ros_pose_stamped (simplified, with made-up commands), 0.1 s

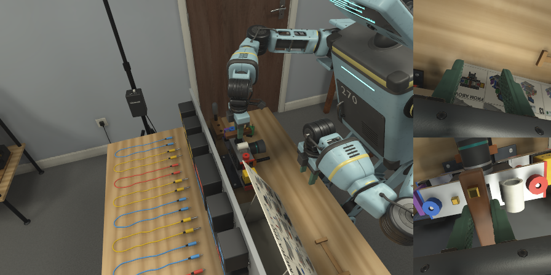R 534 -95 222, 1 0 -100, -1 100 0, 23. L 361 144 171, 0 0 -100, -1 100 0, 49. Base. Camera 781 654 937, -11 -73 -68, -97 24 -9
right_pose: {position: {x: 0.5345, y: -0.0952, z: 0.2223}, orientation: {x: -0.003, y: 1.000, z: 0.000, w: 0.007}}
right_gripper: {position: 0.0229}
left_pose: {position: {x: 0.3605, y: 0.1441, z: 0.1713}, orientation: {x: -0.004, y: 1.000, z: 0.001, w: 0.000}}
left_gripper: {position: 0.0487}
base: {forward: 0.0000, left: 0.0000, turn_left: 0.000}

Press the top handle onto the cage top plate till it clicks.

right_pose: {position: {x: 0.5345, y: -0.0962, z: 0.2238}, orientation: {x: -0.003, y: 1.000, z: 0.000, w: 0.007}}
right_gripper: {position: 0.0329}
left_pose: {position: {x: 0.3605, y: 0.1441, z: 0.1711}, orientation: {x: -0.004, y: 1.000, z: 0.001, w: 0.000}}
base: {forward: 0.0000, left: -0.0001, turn_left: 0.000}
